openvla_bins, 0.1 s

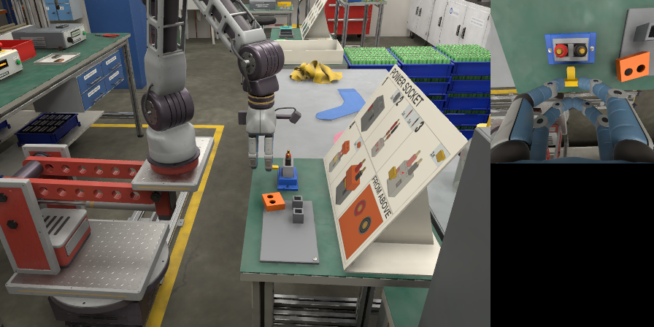R 40 -2 957, 3 88 48, -9 48 -87, 16, tips 18 -17 146, 18 15 146, -18 5 146, -18 -5 145. Camera 517, -2 -87 -49

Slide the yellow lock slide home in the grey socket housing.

130 128 128 126 128 126 3 128 128 128 128 128 128 128 128 128 128 128 128
